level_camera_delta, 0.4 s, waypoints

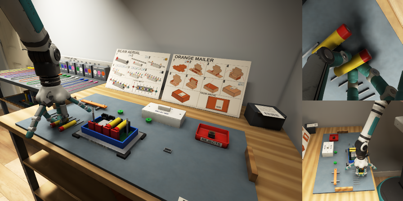R -344 313 499, 0 100 0, -87 0 50, 17, tips 0 -17 147, 112 -36 130, 9 13 146, -9 13 147, -112 -36 130. Base. Camera 338, 2 38 92, 100 -5 0

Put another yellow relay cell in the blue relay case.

R500495500500500500484t500510494i491503508m496493497r504492496l510503508 B500500500
